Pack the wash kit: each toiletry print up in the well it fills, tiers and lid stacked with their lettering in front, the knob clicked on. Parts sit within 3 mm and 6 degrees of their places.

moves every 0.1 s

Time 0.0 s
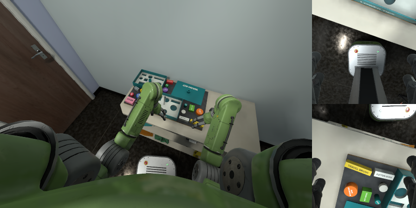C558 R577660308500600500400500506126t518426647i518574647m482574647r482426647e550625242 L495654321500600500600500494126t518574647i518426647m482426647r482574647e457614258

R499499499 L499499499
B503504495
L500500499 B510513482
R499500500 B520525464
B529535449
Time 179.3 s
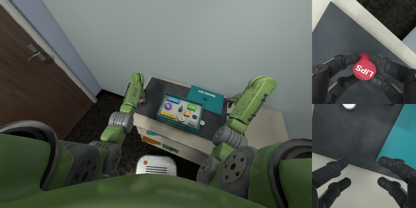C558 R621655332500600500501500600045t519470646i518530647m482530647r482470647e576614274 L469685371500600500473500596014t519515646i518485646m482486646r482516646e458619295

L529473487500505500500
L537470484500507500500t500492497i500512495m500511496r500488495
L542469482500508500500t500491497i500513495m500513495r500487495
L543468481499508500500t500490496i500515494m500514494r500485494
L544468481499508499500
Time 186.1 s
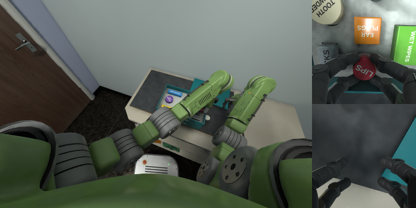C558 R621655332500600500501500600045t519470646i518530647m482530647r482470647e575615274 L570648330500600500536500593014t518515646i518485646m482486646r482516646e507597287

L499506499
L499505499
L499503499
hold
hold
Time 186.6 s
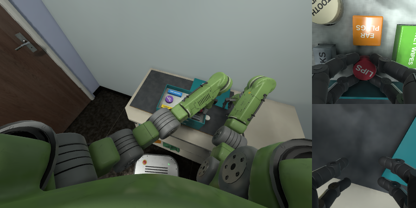C558 R621655332500600500501500600045t519470646i518530647m482530647r482470647e575615274 L570650331500600500536500593014t518515646i518485646m482486646r482516646e507598286

hold
Lt500497499i501505499m501504499r501494498
L498498499t500501500i500501500m500501500r500499500
Li500499500m500499500r500501500
L499498499t500502500i500499500m500499500r500502500
L499496499t500502500i500498500m500498500r500502500
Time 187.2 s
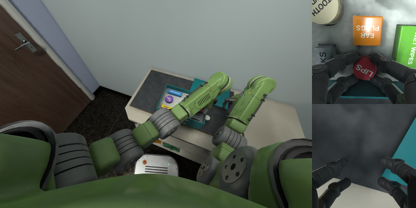C558 R620655332499600500501500600045t519470646i518530647m482530647r482470647e575615274 L570650331501600500536500593017t519517646i518484647m482484646r482518646e507598286

L499493499t500503500i500497500m500497500r500503500
L498487499t500503500i500496500m500496500r500503500
L498480499m500497500
L499472499r500501500
L499466499t500501500i500498500m500498500
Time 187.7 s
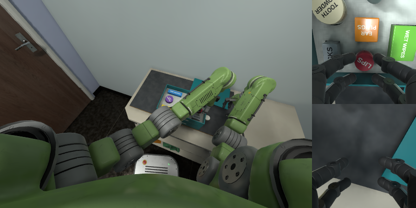C558 R621655332500600500501500600045t519470646i518530647m482530647r482470647e575615274 L570642331501600500536500593025t519521646i518480647m482480647r482521646e507594287

L499462498
R499499500t500502500i500498500m500498500r500502500 L497463499r500501500
R498498506500502500500t500503500i500495499m500495499r500505499 L491467501500498500500
R496498514500504500500t500501500i500498500m500499500r500501500 L482475504500495500500
R494498527500507500500t500503500i500495499m500495499r500505499 L470487507500492500500
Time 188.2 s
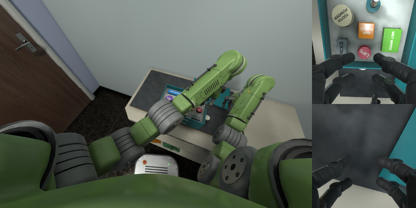C558 R620655335499600500504500600039t519472646i518527646m482527646r482473646e575614276 L567625331501600500533499594027t519521646i518478647m482478647r482522646e506584288

R492497539500510499500t500500501i500501500m500501500r500499500 L460498511500489500500
R490496550500513499500 L451506514499486501500e469507499
R489496556501515499500t500499500 L445511515499483501500
R489496559501516499500 L443513515499483501500
R489496558501515500500 L444512514500483501500
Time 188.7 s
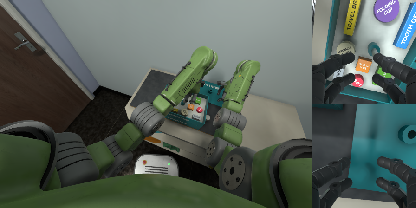C558 R616654361500600498527501596040t519472647i518528646m482527646r482473646e579608295 L542626338501600500508500600027t519521646i518478647m482478647r482522646e490589286

R490498550502513500500 L444513514500483501500
R492500539502511499500 L443514515500483501500e469504496
R495501524502507499500 L443513515499483501500
R497501512 L442513514500483501500
R499501503502501500500e501497502 L443513511500484501500e476517498
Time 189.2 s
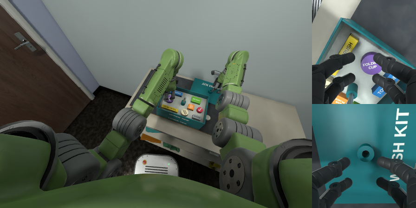C558 R613654379500600499542501591040t519472647i518528646m482528646r482472646e581597309 L513633346501600500477500597027t519521646i518478647m482478647r482522646e473594283

R499500500e500497501 L444513508500484501500
L444513504500484501500
Re500498501 L442513500500483501500e477517491
L442513497500483500500
L443513495499484500500
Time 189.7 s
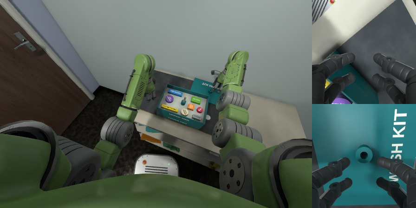C558 R613654379500600500542500591040t519472647i518528646m482528646r482472646e581596309 L484639348501600501449500586027t519521646i518478647m482478647r482522646e461602278

L443512495499484501500
L442513495500483501500
L442513495500483501500
L443513495500484501500e485505492
L444513495500484501500e486504494
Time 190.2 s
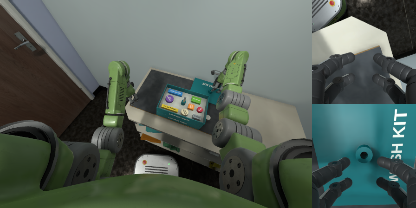C558 R613654379500600500542500591040t519472647i518528646m482528646r482472646e581596309 L454646346501600500426501567027t519521646i518478647m482478647r482522646e451608272

Re500498501 L445513495500484501500e487508498
L454513496500487501500
L465511497500490501500
L478509497500494501500
L488505498500497500500
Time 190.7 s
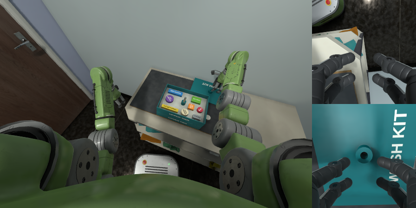C558 R613654379500600500542500591040t519472647i518528646m482528646r482472646e581595309 L433653344501600500414500550027t519521646i518478647m482478647r482522646e446611271

L495502499
hold
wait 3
L500500499
L501500499
hold
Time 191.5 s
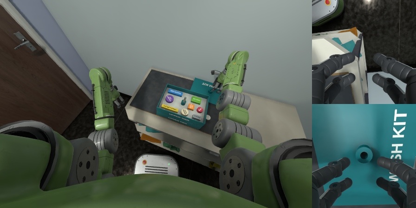C558 R613654379500600500542500591040t519472647i518528646m482528646r482472646e581595309 L432653344501600500413500550027t519521646i518478647m482478647r482522646e446612271

hold
hold
R499502499
R500507499
R500513499
R500517498
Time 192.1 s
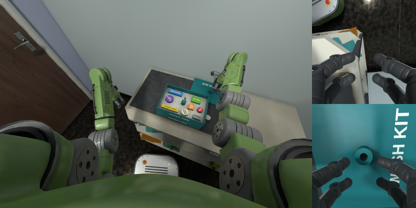C558 R613657380500600500542500591040t519472647i518528646m482528646r482472646e581596309 L432653344501600500413501550027t519521646i518478647m482478647r482522646e446612271

R499517499
R499515499500500499500t500503500i500498500m500498500r500502500
R499510499t500505500i500496500m500496500r500504500
R499505498
Rt500505500i500496500m500496500r500504500
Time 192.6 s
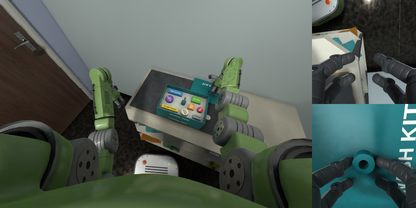C558 R613664380500600500542500591033t519476647i518525646m482525646r482475646e581597309 L432653344501600500413501550027t519521646i518478647m482478647r482522646e446612271

R500500498t500505500i500496500m500496500r500504500
Rt499500500r500504500
Rt500499500i500501501m500496501r500504501
Ri500501500r500504500
Rm500496500r500505500
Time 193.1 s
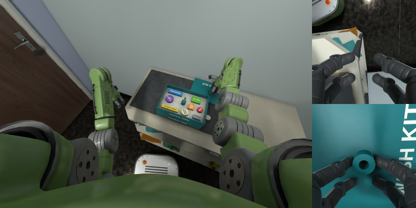C558 R613665380501600500542500591032t518476647i518524647m482520647r482481647e581597309 L432653344501600500413501550027t519521646i518478647m482478647r482522646e446612271

Rm500495500r500505500
Rm500494500r500505500
Rr500505500
Rm500495500r500505500
Rm500494500r500505500
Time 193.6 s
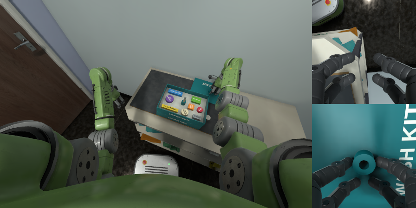C558 R613665380501600500542500591032t518476647i518525646m482513647r482488647e581598309 L432653344501600500413501550027t519521646i518478647m482478647r482522646e446612271

Rr500505500
Rm500494500r500505500
Rm500494500r500505500
Rt500506498i500493498m500493497r500506497
Rt500515495i500480493m500482490r500518490
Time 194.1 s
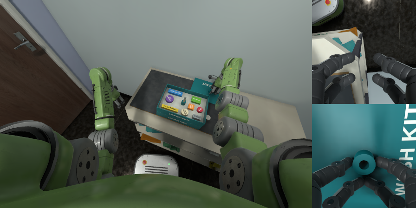C558 R613665380501600500542500591029t518478646i518523646m482506647r482494646e581598309 L432653344501600500413501550027t519521646i518478647m482478647r482522646e446612271

Rt500501500i500499500m500497499r500502499
Rt500508498i500488497m500486494r500513494
Rt500517494i500476491m500475486r500524487
Rt500523490i500468486m500468479r500532480
Ri500469486m500469480
R499498499t500522490i500469486
R499495499t500519492i500472488m500472483r500528483
R499492498t500512496i500482494m500480490r500519491
R499489499t500510497i500484495m500483492r500517492
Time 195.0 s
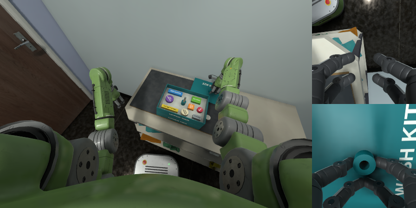C558 R613664379500600500542500591026t519480646i518522646m482505646r482495646e580598309 L432653344501600500413500550027t519521646i518478647m482478647r482522646e446612271

R499486499t500513495i500481493m500479489r500520490
R499485499t500516494i500477491m500476487r500524487
R499485498t500518492i500474489m500473484r500526484
R499486498t500520491i500471487m500471481r500529482
R499489498t500522490i500468485m500468479r500532480
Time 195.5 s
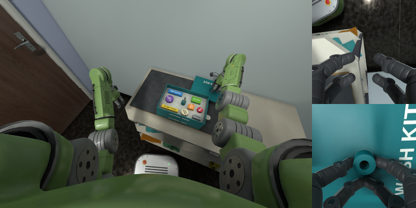C558 R613658379501600500542500591026t519480646i518522646m482505646r482495646e580597309 L432653344501600500413500550027t519521646i518478647m482478647r482522646e446612271

hold
hold
Rt500521491
R499497499
hold
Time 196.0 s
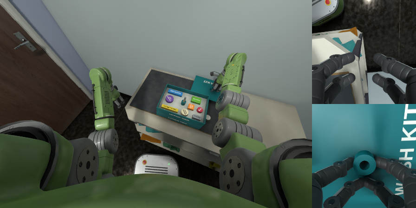C558 R613657379501600500542500591026t519480646i518522646m482505646r482495646e580596309 L432653344501600500413500550027t519521646i518478647m482478647r482522646e446612271

hold
R499496498
R499493498e500494501 L499496499e501496501
R499487498e501488502 L499489499e501489501
R499479498e501483502 L499481498e500484502
R499475498e501481502 L499478498e500482502
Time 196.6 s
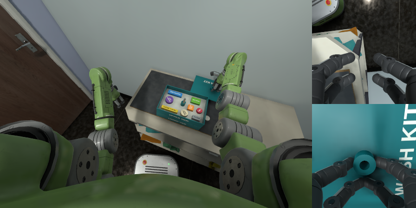C558 R613656379501600500542500591026t519480646i518522646m482505646r482495646e580596309 L432653344501600500413501550027t519521646i518478647m482478647r482522646e446611270

R499476498e501480502 L499478499e500481503
R499479498e501480502 L499481499e500482502
R499481499e501481502 L500483499e501483501
R499482499e501482502 L499484499e500484502
R499482499e501482502 L499484499e500485502
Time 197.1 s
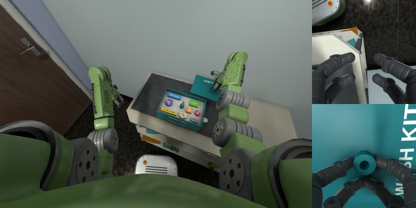C558 R613655379501600500542500591026t519480646i518522646m482505646r482495646e581596309 L432652344501600500413500550027t519521646i518478647m482478647r482522646e446611271

R498481498e501482501 L499484498e500485502
R498481498e500482501 L499484498e500484501
R499480498e501481502 L499482498e500483502
R499481498e501481502 L499483499e500484502
R499481498e501481502 L500484499e500484502
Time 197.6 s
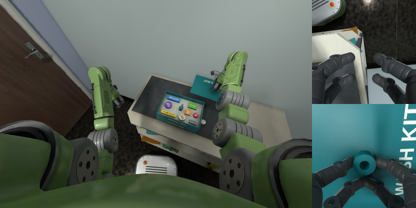C558 R613655379501600500542500591026t519480646i518522646m482505646r482495646e581596309 L432652344501600500413500550027t519521646i518478647m482478647r482522646e446611271

R499481498e501481502 L500483499e500483502
R499481498e501481502 L499483499e500483502
R499484498e501482502 L499486499e500485501
Re500487501 L499493498e501491501
hold
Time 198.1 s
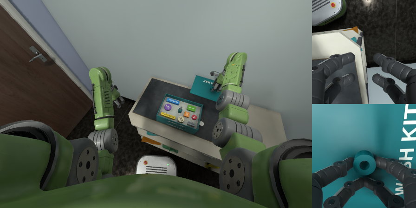C558 R613657379501600500542500591026t519480646i518522646m482505646r482495646e580596309 L432653344501600500413500550027t519521646i518478647m482478647r482522646e446611271

hold
hold
hold
R498495498
R497494497500498501500
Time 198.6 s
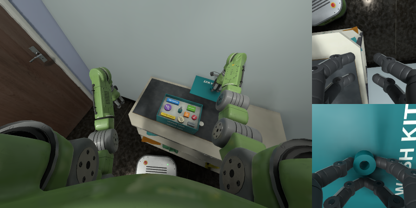C558 R613657379501600500542500591026t519480646i518522646m482505646r482495646e580596309 L432653344501600500413500550027t519521646i518478647m482478647r482522646e446611270

R495493494500494501500
R493493492500491500500
R490494490501487500500
R487493488501482500500
R483494485500477500500
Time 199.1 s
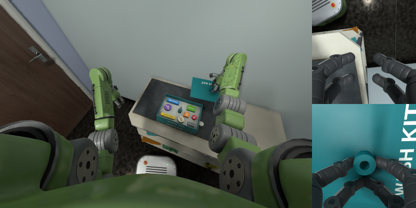C558 R609655376500600500524500597026t519480646i518522646m482505646r482495646e578601305 L432653344501600500413501550027t519521646i518478647m482478647r482522646e446611270

R481494482500474500500
R479495480499471500500
R478495480499469500500
R478496479499467501500
R477497479500467501500
